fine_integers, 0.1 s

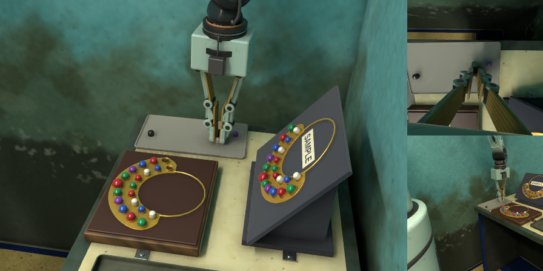R 844 463 32, 0 0 -100, 99 -13 0, 10. Camera 933 -467 639, -11 83 -55, 99 15 3
84373,46322,3169,23603,20730,0,1004

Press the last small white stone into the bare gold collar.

84271,46334,3969,23604,20728,14,31
